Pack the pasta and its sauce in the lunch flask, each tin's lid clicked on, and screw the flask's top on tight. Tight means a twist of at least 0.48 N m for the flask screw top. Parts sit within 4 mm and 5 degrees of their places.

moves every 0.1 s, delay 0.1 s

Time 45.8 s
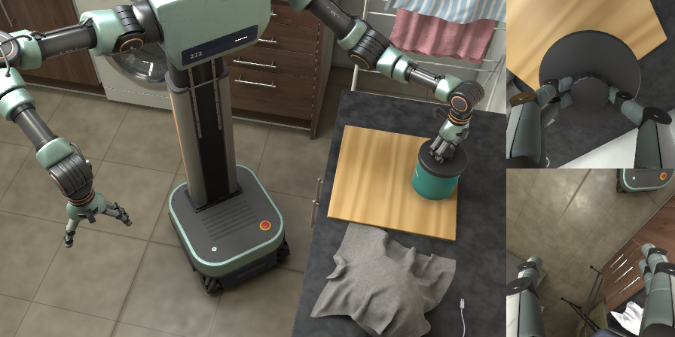C553 R391800433500600500589500546126t500425646i512574647m488574647e346710491 L630835518500600500588500547040t500529645i512471646m488472646e572781573

L499509501501522499500
L499511501500522499500
L499511502500521500500
L500511502501521500500
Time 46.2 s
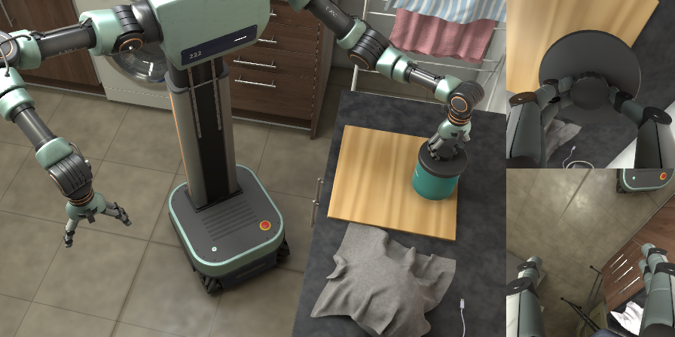C553 R391800433500600500589500546126t500425646i512574647m488574647e347710491 L630836518500600499599500513040t500529645i512471646m488472646e572781572

L500511502501520500500
L499511502500517500500
L499511502500511500500
hold
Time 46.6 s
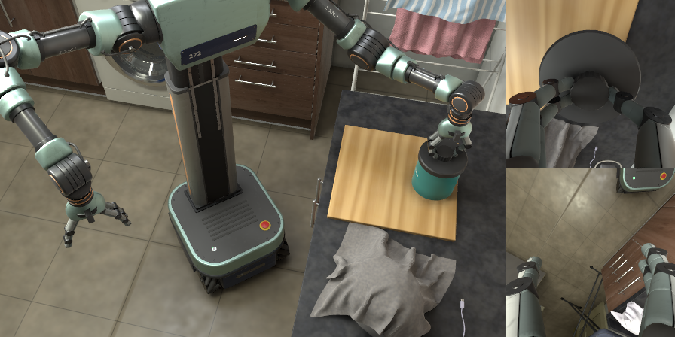C553 R391800433500600500589500546126t500425646i512574647m488574647e347710491 L630836518500600500599500489040t500529645i512471646m488472646e572781572

hold
L499506502501502500500t500479493i500516496m500516496
L499502502501501500500t500493498i500506499m500505499
L500500502500501500500t500501500i500499500m500499500
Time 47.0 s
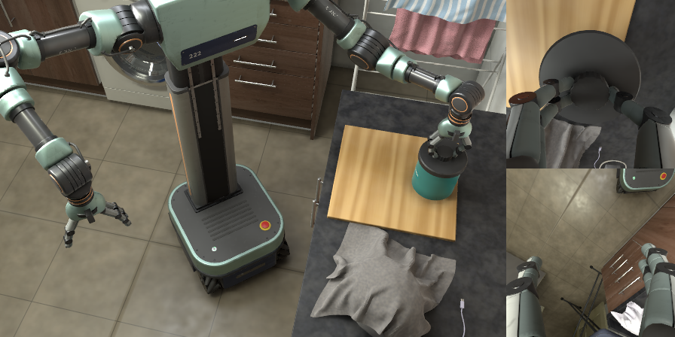C553 R391800433500600500589500546126t500425646i512574647m488574647e347710491 L630836518500600500599500486041t500529645i512471646m488472646e572781572

L500495502
L499484502t500501500i500499500m500499500
L498471504t500502500i500498500m500498500
L494463512t500508500i500492500m500492500
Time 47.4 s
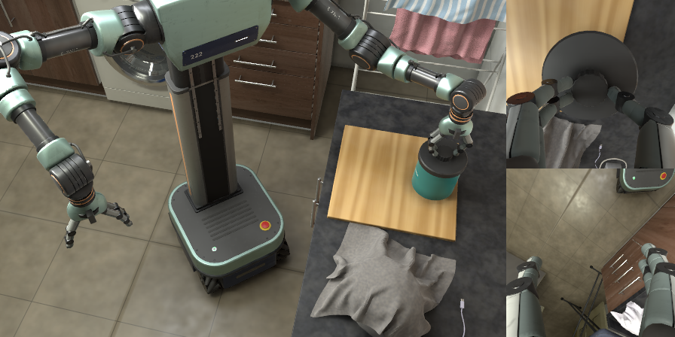C553 R391800432500600500589500546126t500425646i512574647m488574647e346710491 L630832518500600500599500485045t500531645i512469646m488470646e572781573

L490463521t500512500i500489500m500488500
L489468523
L491478520
L494488513m500498501
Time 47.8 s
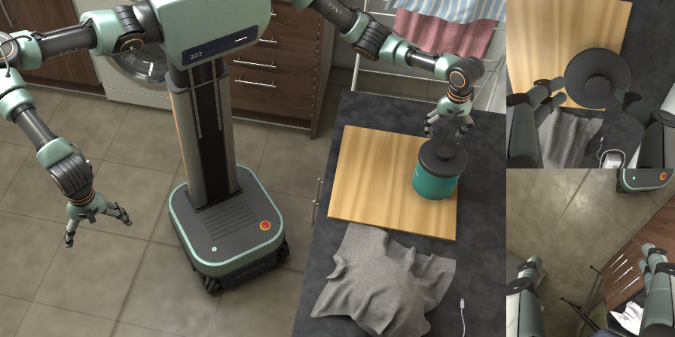C553 R391800433500600500589500546126t500425646i512574647m488574647e346710491 L626818525500600500599500485066t500542645i512459646m488459646e575780582

Lt500501501i500499501
hold
hold
hold
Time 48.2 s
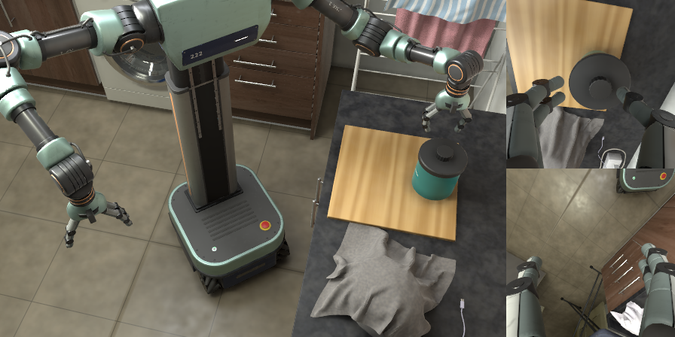C553 R391800433500600500589500546126t500425646i512574647m488574647e346710491 L625816527500600500599500485069t500544646i512458647m488458647e576780586

hold
hold
hold
hold
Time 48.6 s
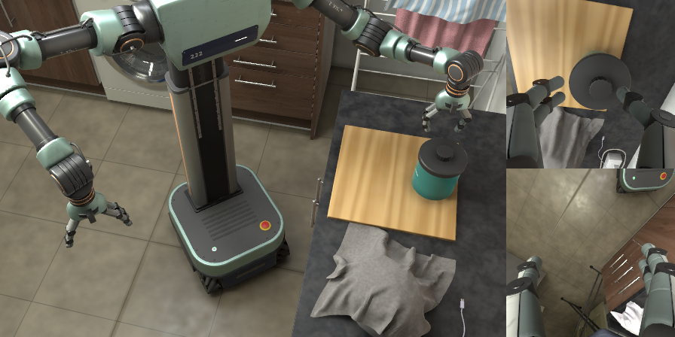C553 R391800433500600500589500546126t500425646i512574647m488574647e346710491 L625816527500600500599500485069t500544646i512458647m488458647e576780586

hold
hold
hold
hold
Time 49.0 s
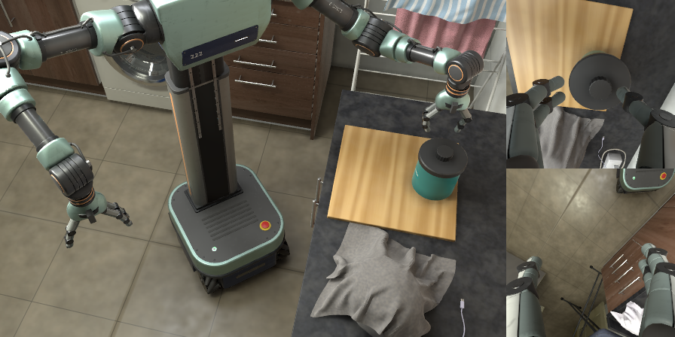C553 R391800433500600500589500546126t500425646i512574647m488574647e346710491 L625816527500600500599500485069t500544646i512458647m488458647e576780586

hold
hold
hold
hold
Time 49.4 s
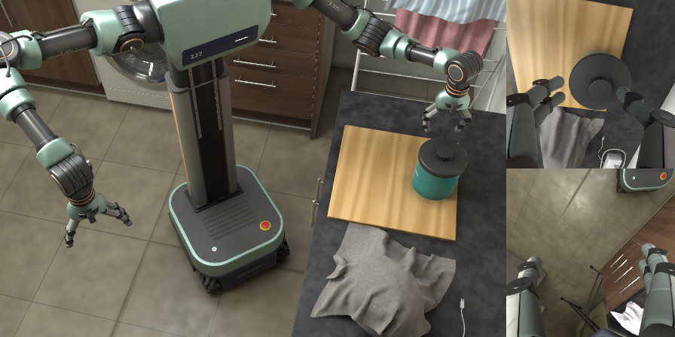C553 R391800433500600500589500546126t500425646i512574647m488574647e346710491 L625816527500600500599500485069t500544646i512458647m488458647e576780586

done
